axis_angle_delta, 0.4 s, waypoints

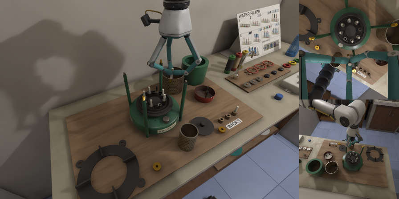R 499 32 1037, 0 0 -100, 10 -100 0, 3, tips 0 -7 166, 8 4 167, -7 4 167. Camera 182 271 1322, 65 -32 -69, -48 -88 -5

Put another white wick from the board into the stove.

position: 1.7 3.4 -8.1; rotation: 0.13 -0.12 0.98 3.4; gripper: 0.0; thumb: 0.0 0.5 -0.2; index: -1.0 -0.4 -0.6; middle: 1.0 -0.4 -0.6
